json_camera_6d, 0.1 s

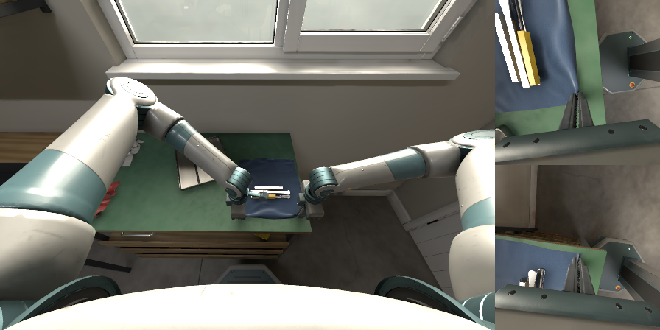R 224 208 695, 0 61 79, 0 79 -61, 2. L -29 209 695, 0 61 79, -1 79 -61, 5. Base. Head 0 52. Camera 690, 0 -61 -79
{"right": {"position": [0.224, 0.208, 0.695], "rotation": [1.000, 0.004, 0.001, -0.003, 0.790, -0.613], "gripper": 0.002}, "left": {"position": [-0.029, 0.209, 0.695], "rotation": [1.000, 0.010, -0.009, -0.013, 0.791, -0.611], "gripper": 0.005}, "base": [0.000, 0.000, 0.000], "head": [0.001, 0.908]}

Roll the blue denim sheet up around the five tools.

{"right": {"position": [0.224, 0.204, 0.694], "rotation": [1.000, 0.006, -0.011, -0.012, 0.779, -0.627], "gripper": 0.000}, "left": {"position": [-0.030, 0.205, 0.694], "rotation": [1.000, 0.003, -0.003, -0.004, 0.780, -0.626], "gripper": 0.006}, "base": [0.000, 0.000, 0.000], "head": [0.004, 0.907]}
